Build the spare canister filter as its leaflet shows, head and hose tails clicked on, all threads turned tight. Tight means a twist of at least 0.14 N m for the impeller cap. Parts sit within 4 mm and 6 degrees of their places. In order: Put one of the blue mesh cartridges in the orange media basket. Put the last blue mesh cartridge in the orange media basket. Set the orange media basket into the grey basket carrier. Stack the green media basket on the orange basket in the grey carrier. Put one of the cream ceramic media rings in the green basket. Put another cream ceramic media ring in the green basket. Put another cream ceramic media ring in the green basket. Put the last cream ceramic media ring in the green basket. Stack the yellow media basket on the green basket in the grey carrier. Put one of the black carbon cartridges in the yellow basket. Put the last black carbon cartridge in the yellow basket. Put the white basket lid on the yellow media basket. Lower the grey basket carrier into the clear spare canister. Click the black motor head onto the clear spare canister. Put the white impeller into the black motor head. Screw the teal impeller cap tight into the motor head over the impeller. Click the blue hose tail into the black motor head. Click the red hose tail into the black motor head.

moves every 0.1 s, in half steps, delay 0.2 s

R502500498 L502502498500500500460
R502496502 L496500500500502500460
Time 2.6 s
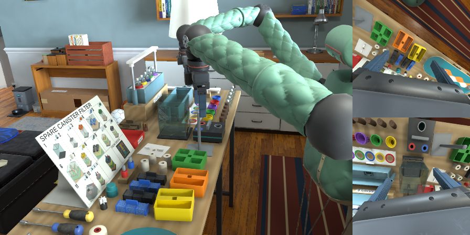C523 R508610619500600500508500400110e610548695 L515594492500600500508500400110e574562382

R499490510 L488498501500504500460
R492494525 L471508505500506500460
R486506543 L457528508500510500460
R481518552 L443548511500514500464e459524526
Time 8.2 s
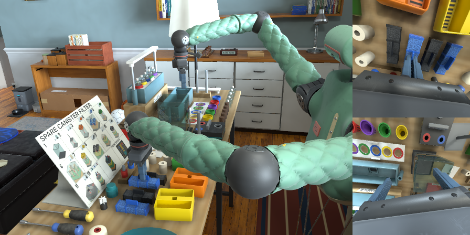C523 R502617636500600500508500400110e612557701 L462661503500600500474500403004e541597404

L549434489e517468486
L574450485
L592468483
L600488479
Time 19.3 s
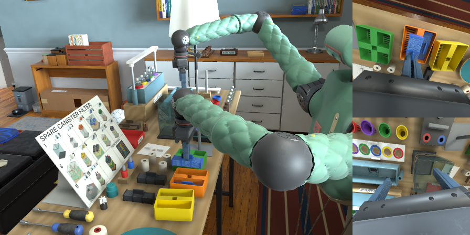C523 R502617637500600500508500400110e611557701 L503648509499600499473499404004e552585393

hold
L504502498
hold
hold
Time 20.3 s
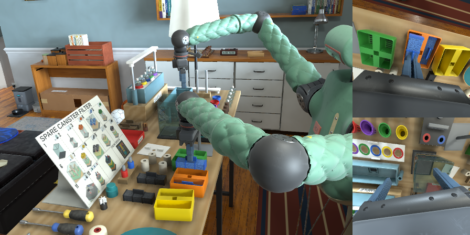C523 R502617637500600500508500400110e611557701 L506651511500600500473500404004e551586393

L500532498
L502536496e491514507
L504540498
L502542498
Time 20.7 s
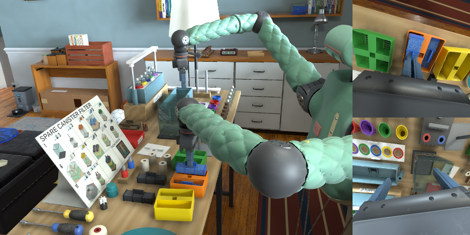C523 R502617637500600500508500400110e611557701 L505657511500600500474500403004e550590393

L502540498
L502528498
L502518498
L502508498
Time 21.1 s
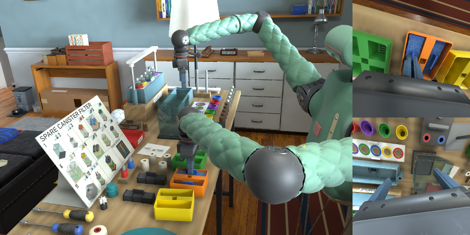C523 R502617637500600500508500400110e611557701 L505666511500600500474500403004e549593393

hold
hold
L502502498500500500510
L502502498500500500509
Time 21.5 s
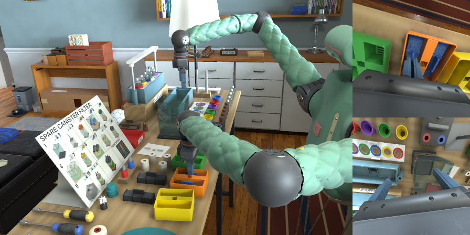C523 R502617637500600500508500400110e611557701 L505668511500600500474500403004e548594393

hold
L502500498
L502492498
L502476498
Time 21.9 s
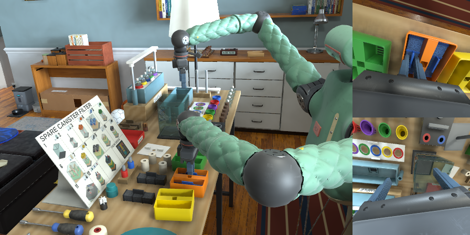C523 R502617637500600500508500400110e611557701 L505668511500600500474500403013e548595393

L502462496500500502500
L504454496e506474501
L509454491501500506500
L516462481505500515500
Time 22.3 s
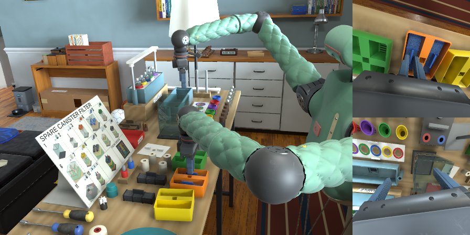C523 R502617637500600500508500400110e611557701 L505662511499600500474500403013e549592393

L523474472506500521500
L525484466506502525500
L525494468506502523500
L523504470506500519500
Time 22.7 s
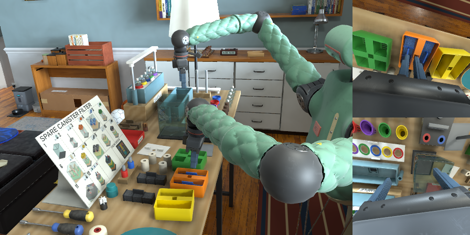C523 R502617636500600500508500400110e611557701 L509655507487599503474500403013e555588387

L518510478505500513500
L511514487501500506500
L507512495
hold
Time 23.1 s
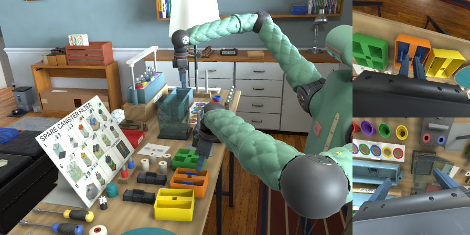C523 R502617636500600500508500400110e611557701 L513655501475597507474500404013e563589378

L502502498
hold
hold
hold
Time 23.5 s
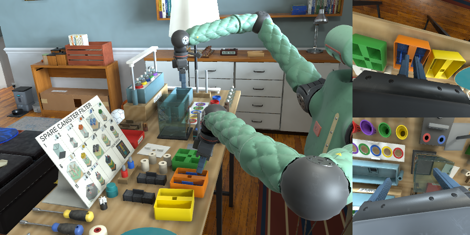C523 R502617637500600500508500400110e611557701 L513656501475597507474500404013e563590377

hold
hold
L502502498500500500518
hold
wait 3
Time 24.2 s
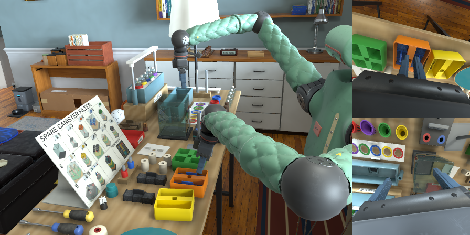C523 R502617637500600500508500400110e611557701 L513657501475597507474500404023e563590377

hold
L502510498e495498506
L502526500
L502536500
L502542498
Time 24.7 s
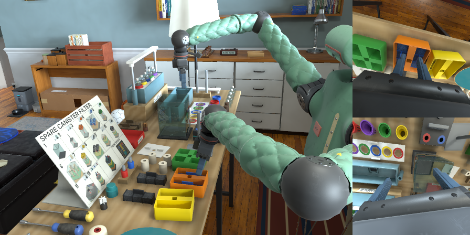C523 R502617636500600500508500400110e611557701 L513657501475597507474500404031e563590377

L502536498
L502526498
L502516498
hold
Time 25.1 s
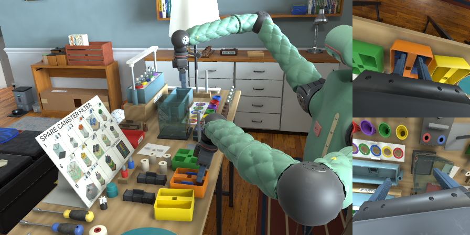C523 R502617636500600500508500400110e611557701 L513665501475597507474500404031e561594377

hold
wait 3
L502502498500500500481
hold
hold
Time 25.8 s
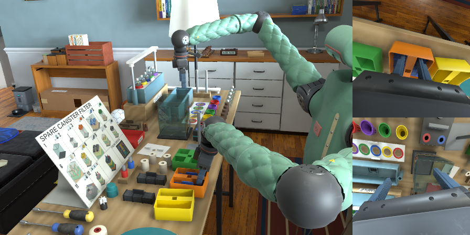C523 R502617637500600500508500400110e611557701 L513667501475597507474500404031e561595377

hold
hold
hold
L502490498
L502474498
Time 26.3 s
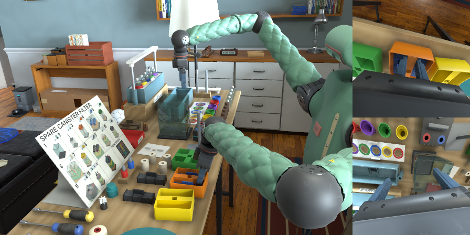C523 R502617636500600500508500400110e611557701 L513667501475597507474500404021e561595377

L502452498e506474503
L502432498e510462501
L505422511e503458512
L509418529500498502500
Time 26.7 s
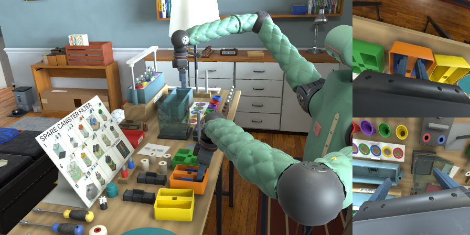C523 R502617636500600500508500400110e611557701 L513662501475597507473500404021e562592377

L511422549
L514428566500498500500
L517432578502496500500e465450571
L520438582e467448575
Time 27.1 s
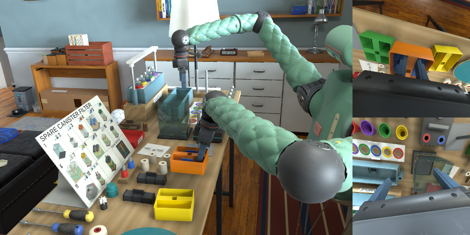C523 R502617637500600500508500400110e611557701 L514644507475597506474499403021e561582382

L520442584500496502500e464452581
L520446586e464458585
L522450588502496500500e467460589
L522454590502496500500e471462592
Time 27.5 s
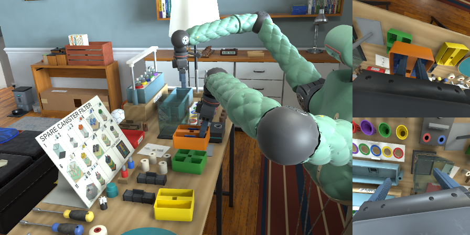C523 R502617637500600500508500400110e611557701 L518630525475597505477500403021e554571398

L520458590e473464594
L521460592500498502500e475466596
L523462593502496502500e479470598
L520470588502496500500e483476593
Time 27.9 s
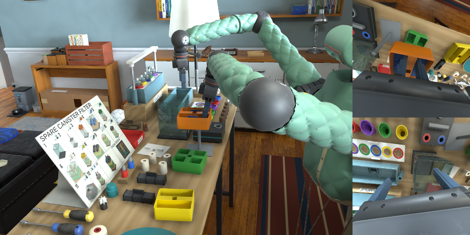C523 R502617637500600500508500400110e611557701 L522620545475597505480500402021e549561417

L517478576e484484583
L516490560e485490569
L512500543500500502500
L506506523
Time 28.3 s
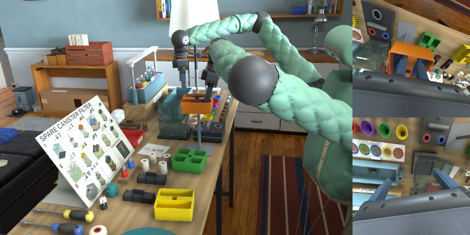C523 R502617637500600500508500400110e611557701 L525613565475597504482500402021e545554436

L505508509
hold
hold
hold
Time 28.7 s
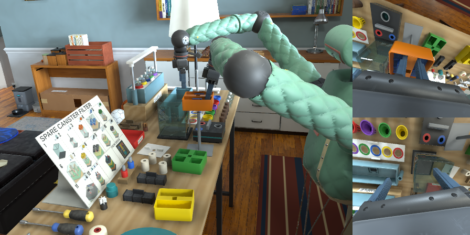C523 R502617637500600500508500400110e611556701 L527614572475597504482499402021e544553443

hold
hold
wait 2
L502514498
L502528498502498500500
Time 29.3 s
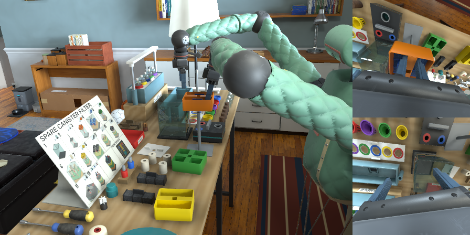C523 R502617637500600500508500400110e611556701 L527614572475597504482499402021e544553443

L502532498
L500530498
L502538498
L502548498
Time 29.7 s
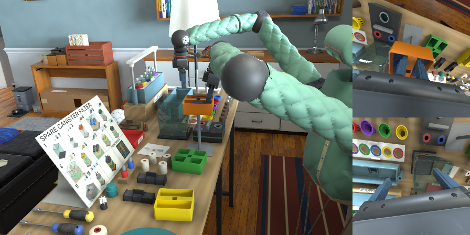C523 R502617637500600500508500400110e611556701 L527619572475597505483500401021e543556443

L504560498e485526513
L502570498e483530512
L502574496e479536512
L502572496e479536512
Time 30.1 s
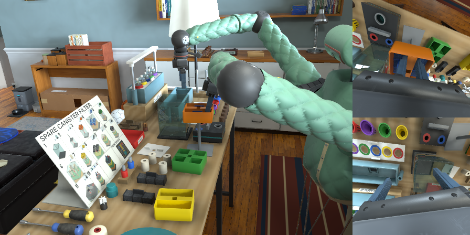C523 R502617637500600500508500400110e611556701 L527630572475597505483500401021e540560444

L502576498e479538514
L502574498e480540516
L504572498e480540516
L504570498e480538516
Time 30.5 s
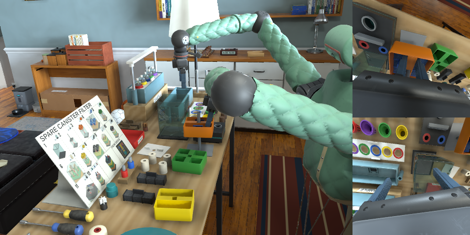C523 R502617636500600500508500400110e611556701 L527646572475597505483500401021e536567446

L504556498
L502544496
L502528498
L502518498
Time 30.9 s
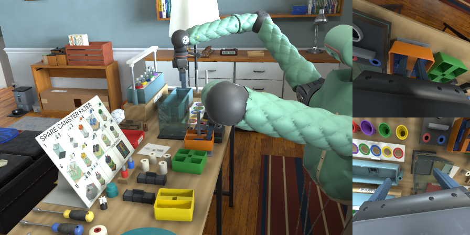C523 R502617637500600500508500400110e611556701 L527661572475597504483500401021e533574448

hold
L502502498
hold
hold
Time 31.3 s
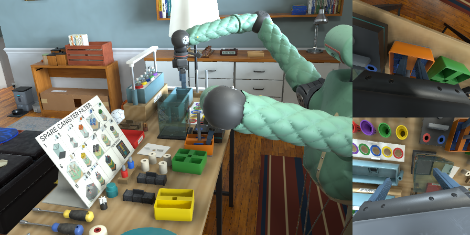C523 R502617637500600500508500400110e611556701 L527666572475597504483500401021e532577449

L502502498500500500510
hold
hold
hold
L502492498
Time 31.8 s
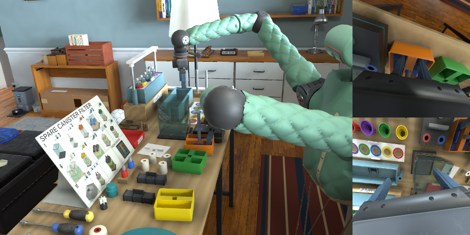C523 R502617637500600500508500400110e611556701 L527666572475597504483500401031e532577449

L502476498
L502456498
L502436498
L499430490e515468485
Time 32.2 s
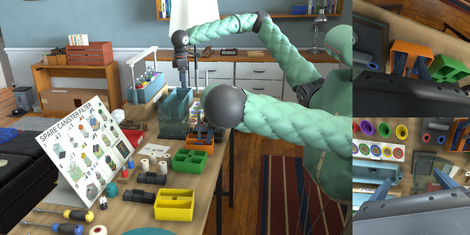C523 R502617637500600500508500400110e611556701 L527662572475597504483500401031e532576449

L496436478500504500500
L490450459500506500500
L480470438500508500500
L473492421500512500500
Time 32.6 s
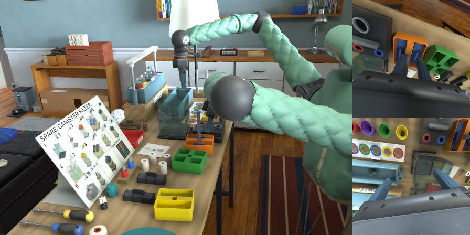C523 R502617637500600500508500400110e611556701 L526648569475597505481500402031e536569444

L470510411500512500500e516524413
L472524415500510502500e515528421
L473532423500510502500e513534431
L482536438500508500500e509534445
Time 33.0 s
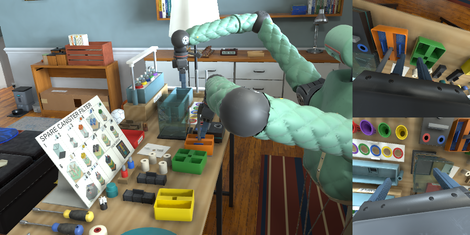C523 R502617636500600500508500400110e611556701 L519647552475597507473500404031e540571426

L485534450500504500500
L491528467498502500500
L496522482
L501514492
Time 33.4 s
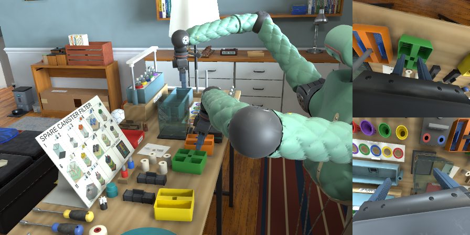C523 R502617637500600500508500400110e611557701 L515654539475597508469500405031e543577412

hold
hold
L502500498
hold
hold
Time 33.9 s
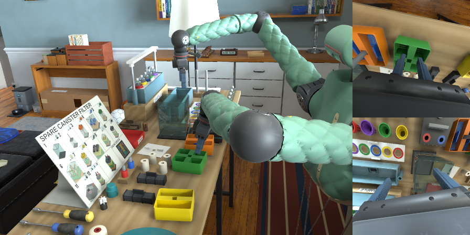C523 R502617636500600500508500400110e611557701 L514656538476597508468500405031e543579411

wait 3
L502518498502500500500
L500536498
L500542498
L502538498
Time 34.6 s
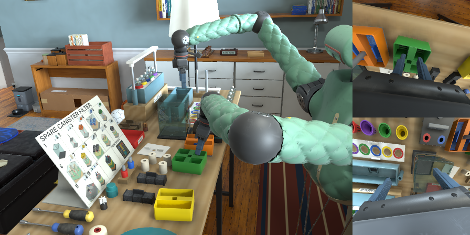C523 R502617637500600500508500400110e611557701 L514659538476597508468500405031e543580411

L504532498e491514509
L502522498
L502510498
hold
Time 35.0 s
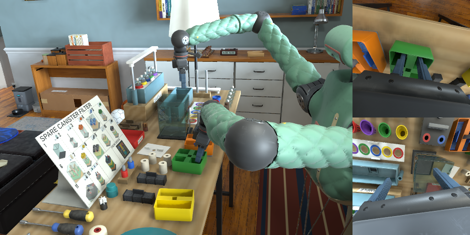C523 R502617636500600500508500400110e611557701 L514667538476597508468500405031e541584411

hold
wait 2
L502500498500500502481
hold
hold
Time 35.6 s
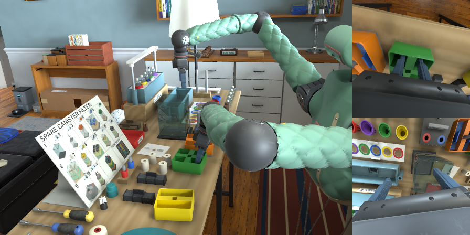C523 R502617636500600500508500400110e611557701 L514667538475597508468500405031e541585411

hold
hold
hold
L502492498
L502474498
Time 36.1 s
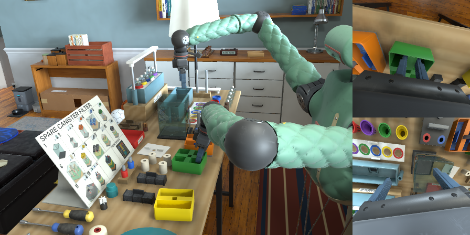C523 R502617637500600500508500400110e611557701 L514667538475596508468500405021e541584411

L502450500
L504426502
L507412507500498500500e513456507
L509400513e515448515
